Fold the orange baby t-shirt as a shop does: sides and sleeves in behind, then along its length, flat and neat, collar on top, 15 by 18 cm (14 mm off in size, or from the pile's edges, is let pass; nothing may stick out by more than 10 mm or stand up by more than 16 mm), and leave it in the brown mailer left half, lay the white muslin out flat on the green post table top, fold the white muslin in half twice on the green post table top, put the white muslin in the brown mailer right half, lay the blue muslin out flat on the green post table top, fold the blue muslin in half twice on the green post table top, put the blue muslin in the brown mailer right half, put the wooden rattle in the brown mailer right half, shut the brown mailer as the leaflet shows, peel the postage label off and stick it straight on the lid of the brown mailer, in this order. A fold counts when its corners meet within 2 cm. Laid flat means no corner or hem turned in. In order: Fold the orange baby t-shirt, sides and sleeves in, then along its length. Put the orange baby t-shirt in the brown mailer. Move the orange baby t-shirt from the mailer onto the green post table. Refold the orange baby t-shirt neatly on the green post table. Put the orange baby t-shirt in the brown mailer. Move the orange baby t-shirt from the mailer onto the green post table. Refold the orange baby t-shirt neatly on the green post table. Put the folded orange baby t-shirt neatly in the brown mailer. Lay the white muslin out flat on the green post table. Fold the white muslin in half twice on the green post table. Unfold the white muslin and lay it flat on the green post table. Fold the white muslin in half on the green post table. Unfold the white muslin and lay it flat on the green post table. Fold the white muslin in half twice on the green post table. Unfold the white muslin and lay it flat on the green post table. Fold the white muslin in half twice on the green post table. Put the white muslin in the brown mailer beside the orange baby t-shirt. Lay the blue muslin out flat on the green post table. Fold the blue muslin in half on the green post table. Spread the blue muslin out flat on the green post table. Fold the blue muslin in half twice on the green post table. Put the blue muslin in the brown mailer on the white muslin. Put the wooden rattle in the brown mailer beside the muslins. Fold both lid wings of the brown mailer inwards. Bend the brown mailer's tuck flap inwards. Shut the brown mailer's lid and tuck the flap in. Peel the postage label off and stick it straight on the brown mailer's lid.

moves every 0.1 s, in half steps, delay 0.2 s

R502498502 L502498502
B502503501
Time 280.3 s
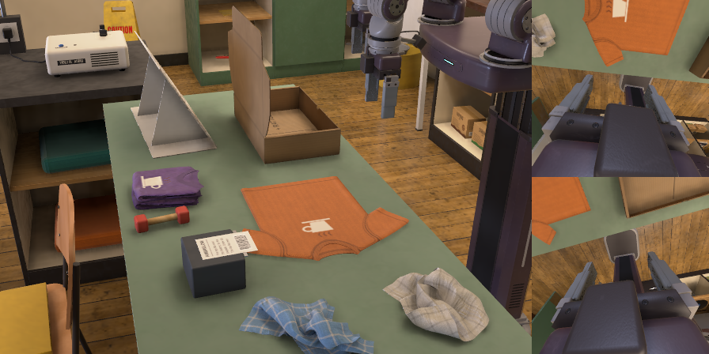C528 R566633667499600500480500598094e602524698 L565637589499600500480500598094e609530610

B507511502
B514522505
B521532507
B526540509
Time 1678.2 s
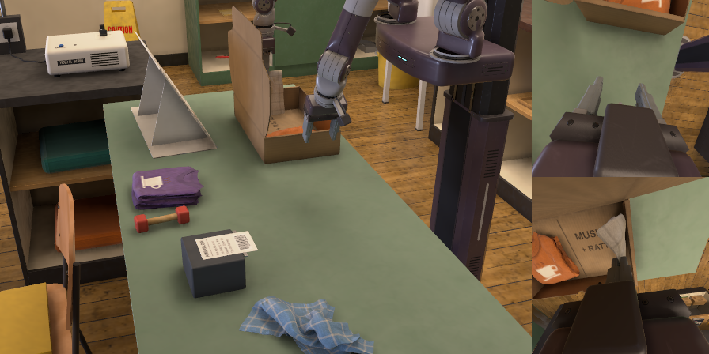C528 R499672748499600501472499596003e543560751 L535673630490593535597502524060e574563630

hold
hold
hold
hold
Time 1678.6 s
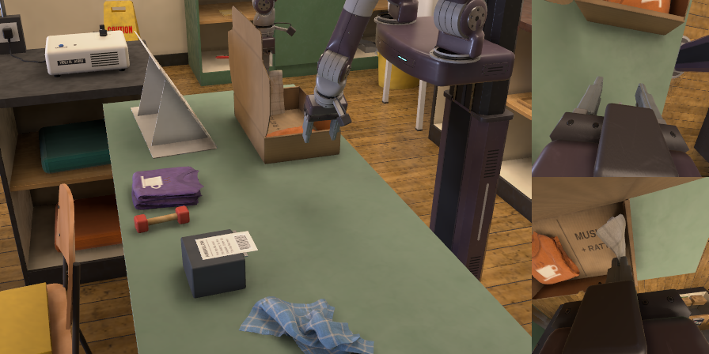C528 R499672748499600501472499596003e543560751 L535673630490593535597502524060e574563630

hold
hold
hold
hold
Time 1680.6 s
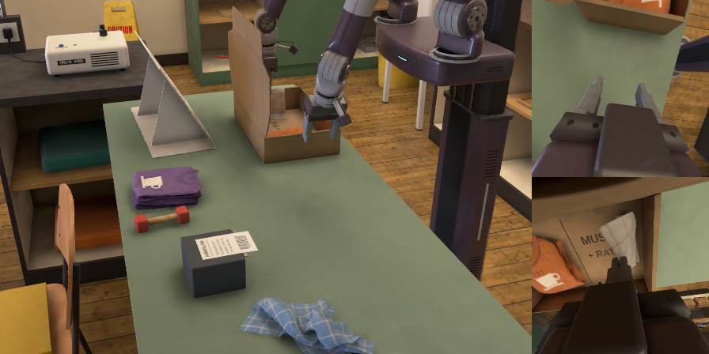C528 R501685738499600501472499596003e539569744 L535673630490593535597502524060e575563630

R508520480
R508520480
R506518480
R506518480
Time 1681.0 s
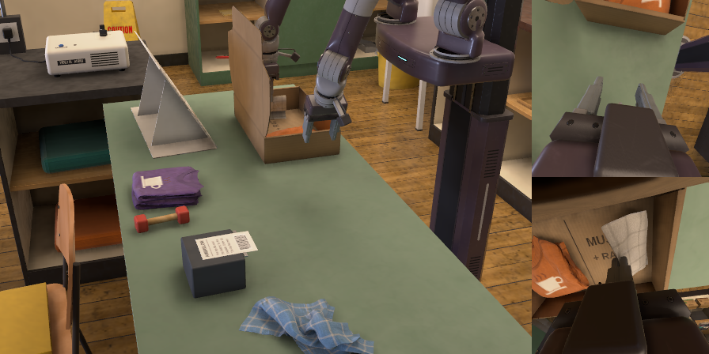C528 R503690733499600501472499596003e538572741 L535673630490593535597502524060e575563630

R508518480
R508518480
R506518478
R506518480
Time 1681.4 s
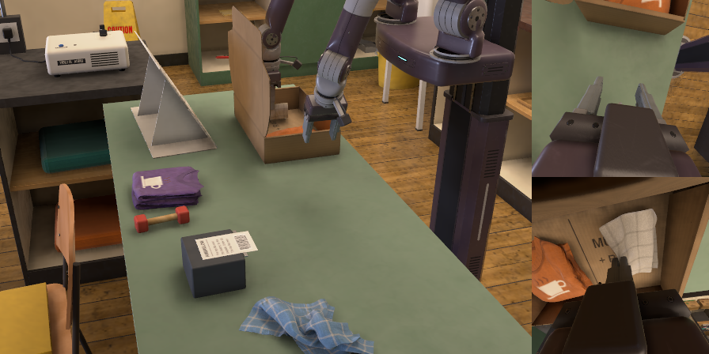C528 R504694729499600501472499596003e538576737 L535673630490593535597502524060e575563630

R506518480
R506518478
R508516478
R508516478
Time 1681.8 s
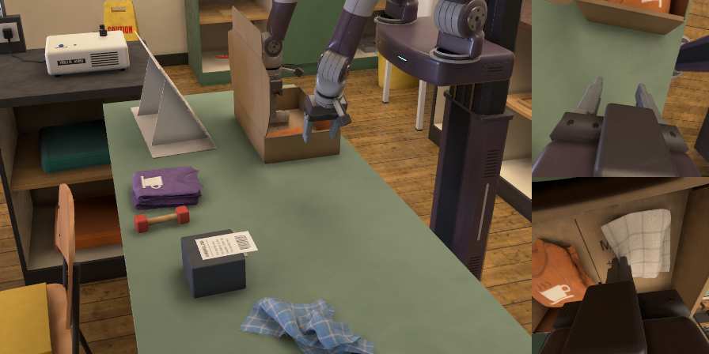C528 R505699724499600501472499596003e537580734 L535673630490593535597502524060e575563630

R506514480
R507510482
R507506484
R504504489
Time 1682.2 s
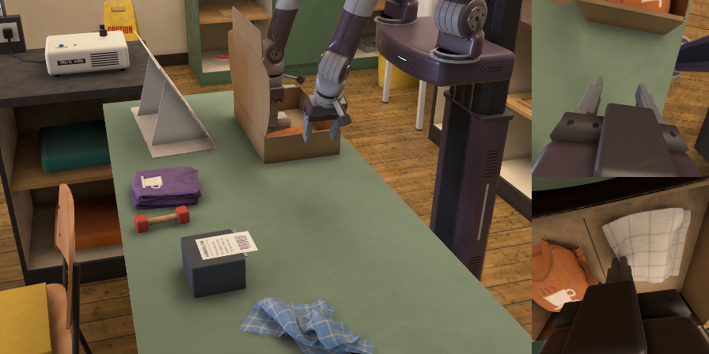C528 R506702719499600501472499596003e537583730 L535673630490593535597502524060e575563630

R503500493
hold
hold
hold
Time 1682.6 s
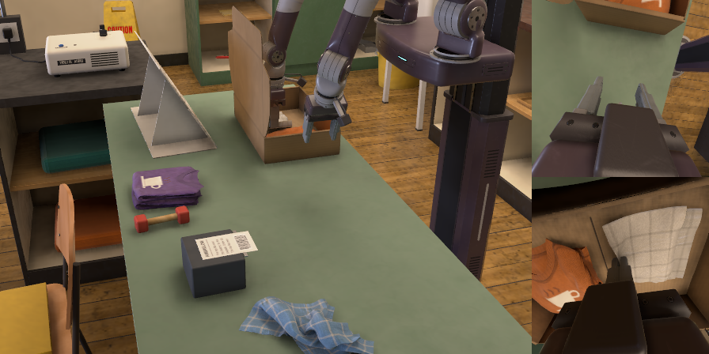C528 R507703717499600500472499596003e538584729 L535673630490593536597502524060e575563630

R502500500500500500510
R502500498500500500514
R503498495
R503498493500500500523
R505498493
R505496493
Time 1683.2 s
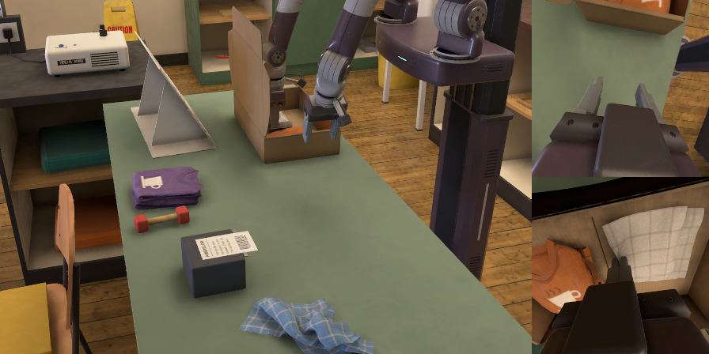C528 R507703716499600501472499596006e538584728 L535673630490593536597502524060e575563630

R503488495
R502480498500500500503
R502472500
R503470504500500500510
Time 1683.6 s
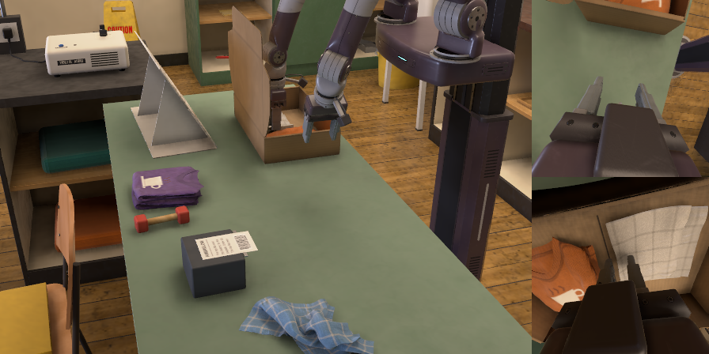C528 R507701715499600501472499596029e539582727 L535673630490593536597502524060e575563630

R498472513
R493476526500500500511
R487480539
R483484548500500500510
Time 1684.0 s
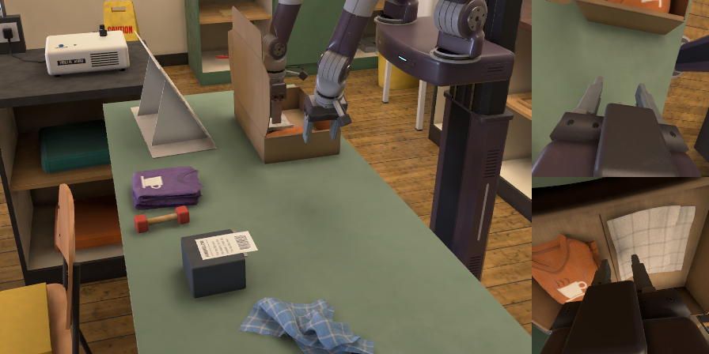C528 R507695716499600501472499596050e540577730 L535673630490593536597502524060e575563630

R483488552
R485492550500500500513
R485500541
R488508533500500500507
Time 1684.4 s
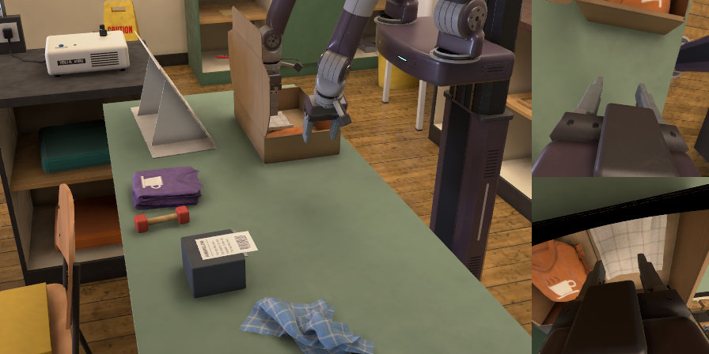C528 R503692727499600500472499596073e538575737 L535673630490593536597502524060e575563630

R493512526
R494510520498500500500
R498504511
hold
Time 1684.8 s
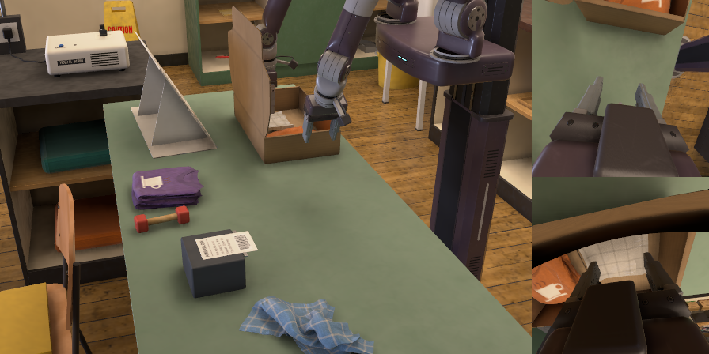C528 R500694733499600500472500596080e536577741 L535673630490593536597502524060e575563630

hold
R502500500
hold
R502504502
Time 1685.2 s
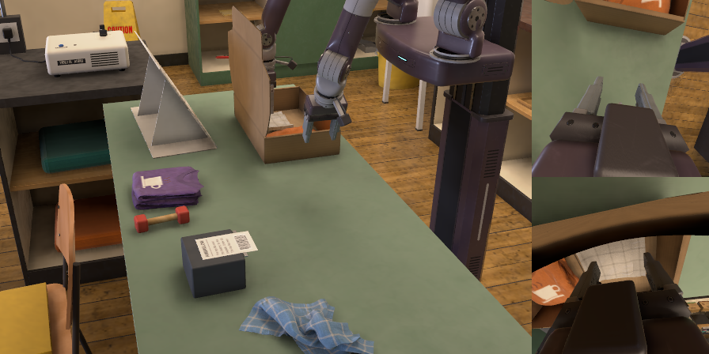C528 R500695734499600499472501596080e536577742 L535673630490593536597502524060e575563630

R504508501
R505512503
R505516503
R505522503
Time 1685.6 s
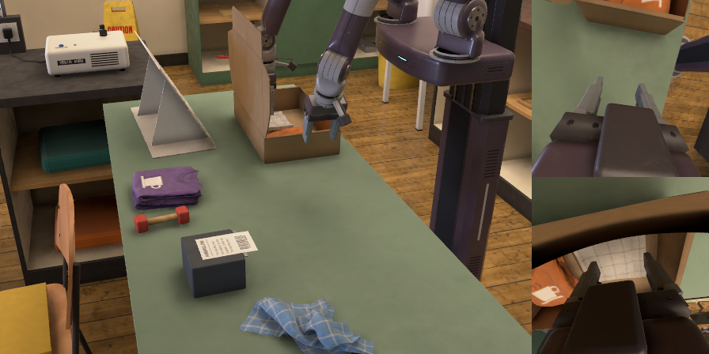C528 R500696734499600499472501596080e535579742 L535673630490593535597502524060e575563630

R507524503
R507520503
R506518501
R504514501
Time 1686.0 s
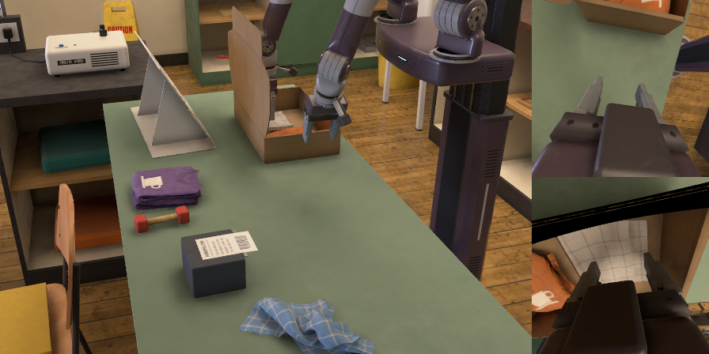C528 R501701735499600499472501596080e534583742 L535673630490593535597502524060e575563630

R502510502
hold
R502500502
hold
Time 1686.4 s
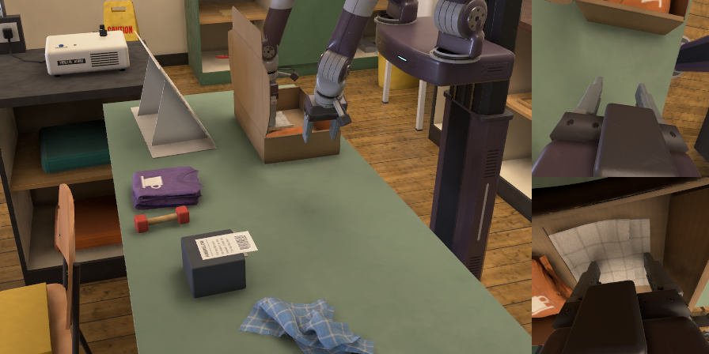C528 R502705735499600499472501596080e534585741 L535673630490593535597502524060e575563630

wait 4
R502500502
R502502502
hold
R502500500500500500497
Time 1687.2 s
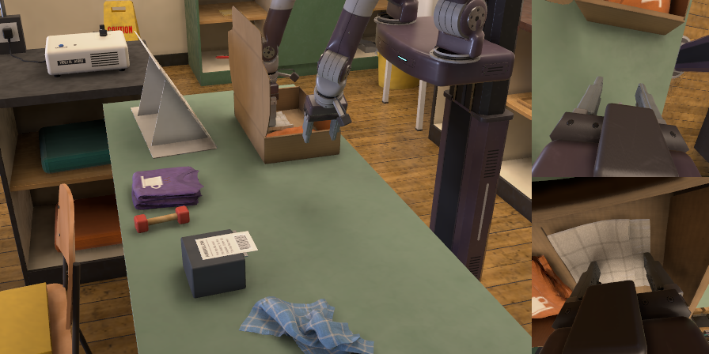C528 R502705735499600499472501596080e534586742 L535673630490593536597502524060e575563630

R502502502
R501502504500500500497
R501502506
R501502506500500500497
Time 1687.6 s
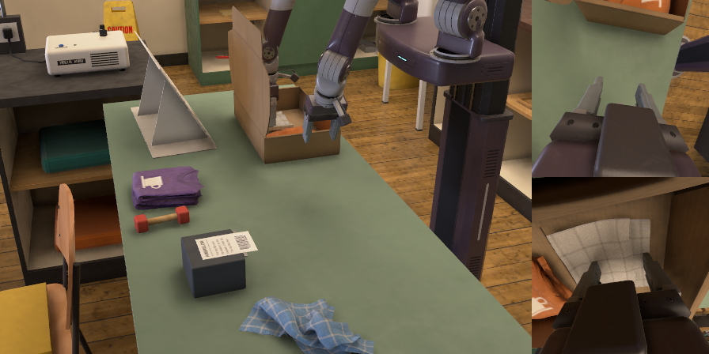C528 R502705735499600499472501596074e533586742 L535673630490593536597502524060e574563630

R501502506
R501502506500500500497
R501502506
R501502506500500500497
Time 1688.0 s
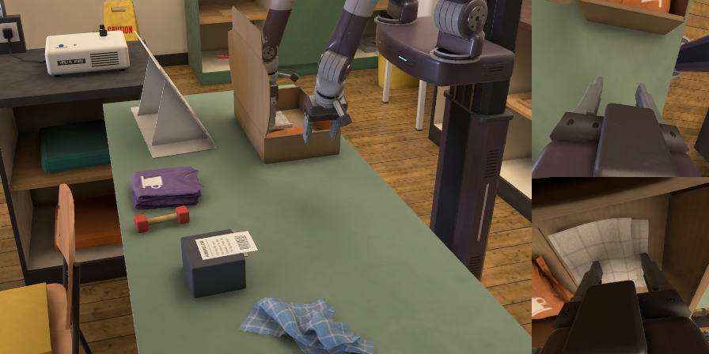C528 R502705736499600499472501596068e533586742 L535673630490593536597502524060e574563630

hold
R501500506500500500497
R501502506
R501502506500500500497
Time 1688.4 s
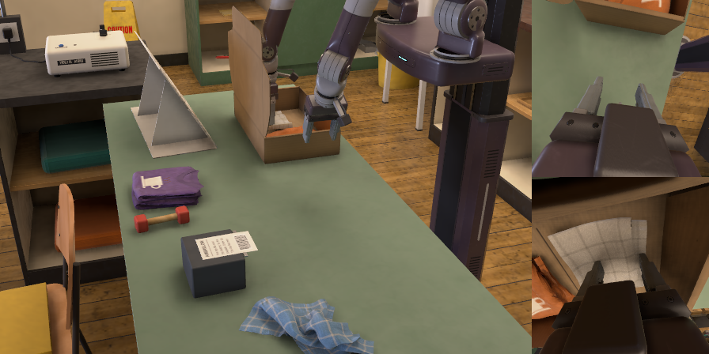C528 R502705736499600499472501596062e533586743 L535673630490593536597502524060e574563630

hold
R501502504
hold
hold
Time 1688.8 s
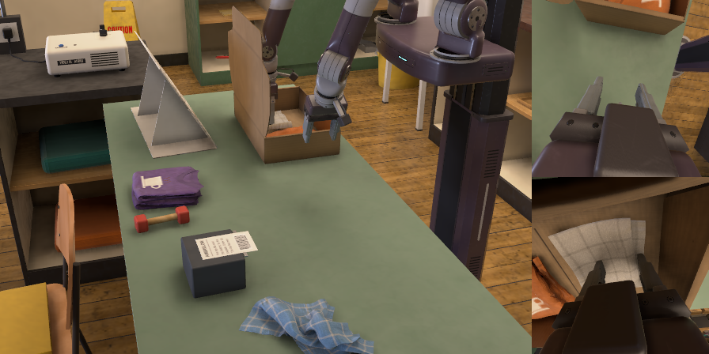C528 R501705737499600499472501596059e533586743 L535673630490593536597502524060e574563630

R501500504500500500496
R501500508
R501500508500500500496
R501500508
R501500508500500500496
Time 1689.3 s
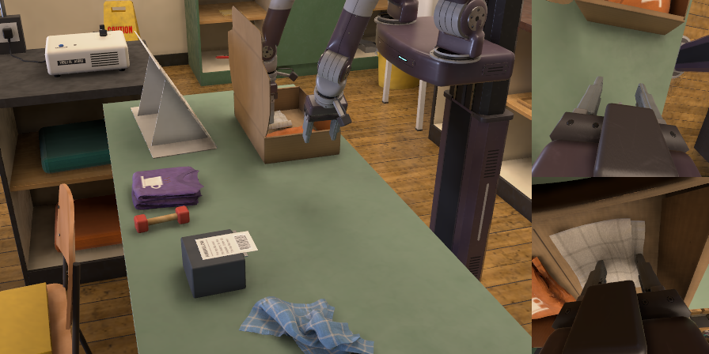C528 R501705738499600499472501596051e533586744 L535673630490593536597502524060e574563630

R501502506
R501502504500500500496
R501500506
R501502506
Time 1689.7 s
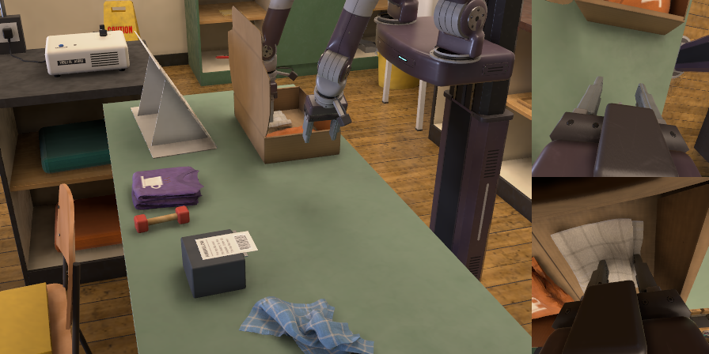C528 R501705739499600499472501596044e533586745 L535673630490593536597502524060e574563630

R501502504
hold
hold
R500496502
R500488502
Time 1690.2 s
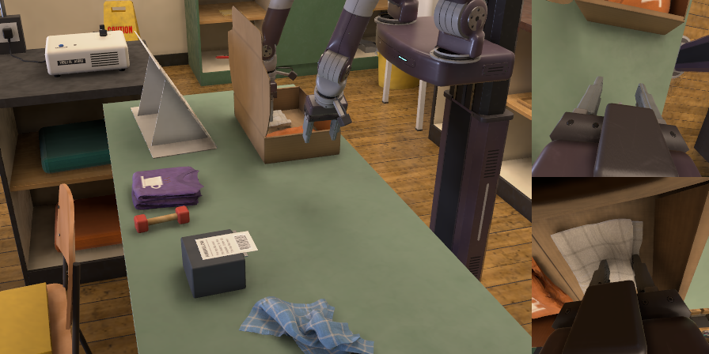C528 R501705740500600499472501596044e533586745 L535673630490593536597502524060e574563630

R502482502
R504476499500500500505
R506474499
R508472499502500500503
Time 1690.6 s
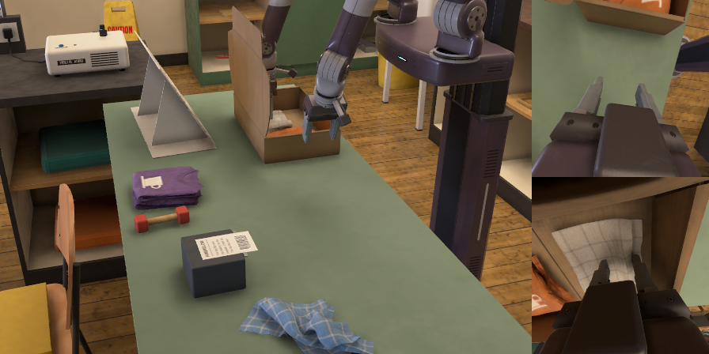C528 R501702740500600499472501596049e534583745 L535673630490593535597502524060e575563630

R511472496
R515474495500500500503
R516476497500500502500
R516478497
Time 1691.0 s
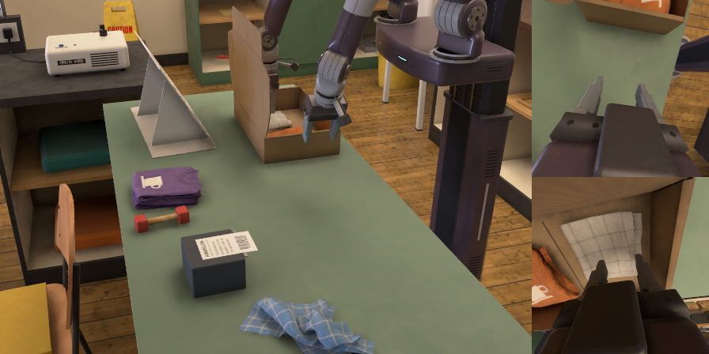C528 R503696739499600500472500596055e536577744 L535673630490593536597501524060e575563630

R514482497
R510486498
hold
hold
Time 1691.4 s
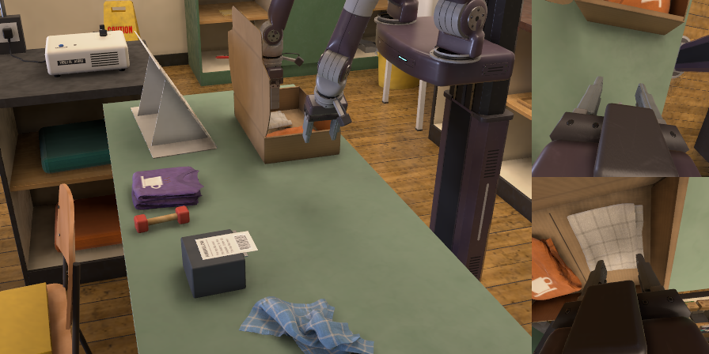C528 R506692738499600500472500596055e538573744 L535673630490593536597502524060e574563630

hold
hold
R507500507
R512502512
R513504514
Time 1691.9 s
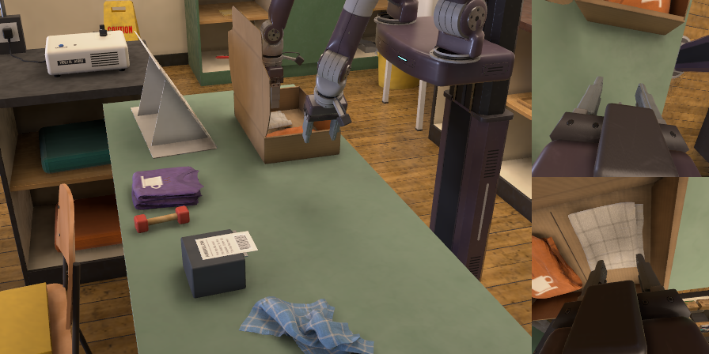C528 R506692738499600500472500596055e538573744 L535673630490593536597502524060e575563630

R515506513502500500497
R515506513
R513504514500500500500
R513504514
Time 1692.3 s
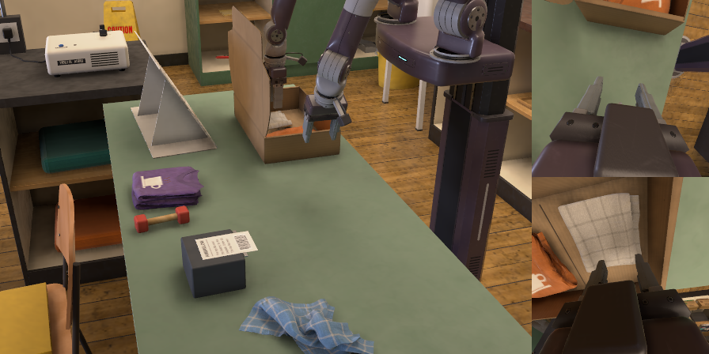C528 R509694741499600501472499596052e538573745 L535673630490593535597502524060e575563630

R512504512
R510502508
hold
hold
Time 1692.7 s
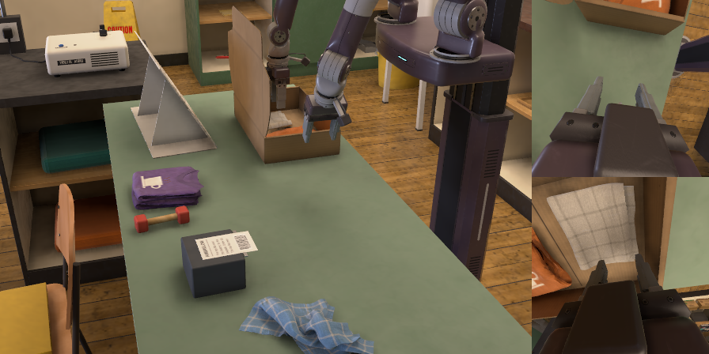C528 R511695744499600500472499596052e539573747 L535673630490593535597502524060e574563630

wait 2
R504486499
R506470497500498500500
R509456494500496500500
R511446494500496500503
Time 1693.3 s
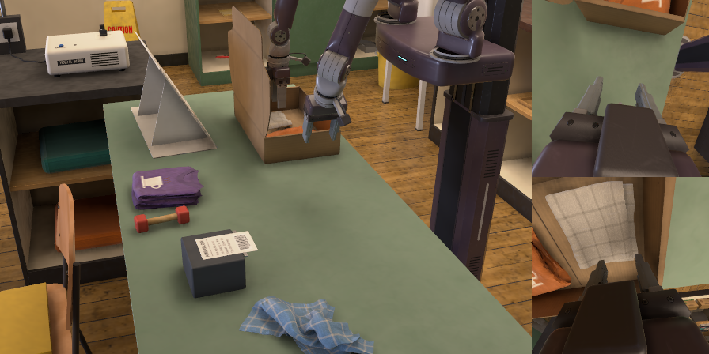C528 R511693743499600500472499596052e540570747 L535673630490593535597501524060e574563630

R513446493500494500500
R515450491500488498500
R517458491500482498500
R520468488500476500503
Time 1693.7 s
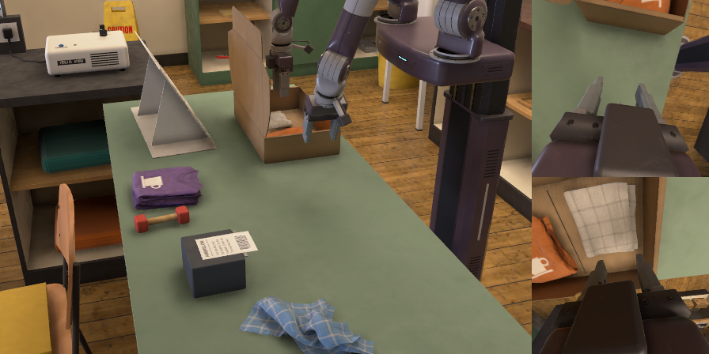C528 R514682742498600500467499594055e546561746 L535673630490593536597502524060e574563630

R524474487500474500500
R526476487500474498500
R526478487500476498500
R522482490500478500500
